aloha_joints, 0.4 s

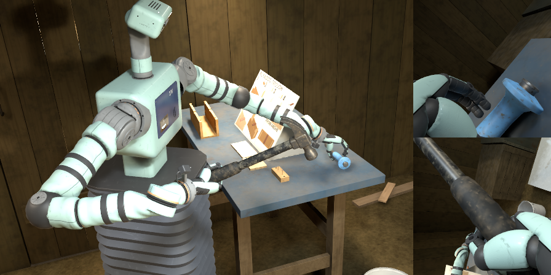R joints -24 69 22 124 -48 58 -135, 320 -277 380, -3 95 32, 72 24 -65, 0, tips 33 56 80, 18 29 62, -2 29 60. L joints 35 49 -42 58 25 -40 77, 596 477 34, 22 11 -97, -87 -43 -24, 36, tips 13 -15 104, 20 -64 105, 5 -64 105. Torso joints 329. Base. Camera 677 -1322 973, -30 85 -42, 95 30 -8
[0.618, 0.862, -0.737, 1.016, 0.444, -0.702, 1.346, 0.44, 0.013, -0.015, 0.104, 0.020, -0.064, 0.105, 0.005, -0.064, 0.105, -0.420, 1.207, 0.388, 2.164, -0.831, 1.010, -2.364, 0.00, 0.033, 0.056, 0.080, 0.018, 0.029, 0.062, -0.002, 0.029, 0.060, 0.329, 0.000, 0.000, 0.000]

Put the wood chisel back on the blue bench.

[0.498, 0.773, -0.592, 1.038, -0.084, -0.640, 1.617, 0.46, 0.013, -0.014, 0.105, 0.020, -0.064, 0.106, 0.005, -0.064, 0.106, -0.415, 1.194, 0.390, 2.167, -0.837, 1.008, -2.389, 0.00, 0.030, 0.062, 0.075, 0.017, 0.028, 0.053, -0.003, 0.030, 0.051, 0.329, 0.000, 0.000, 0.000]
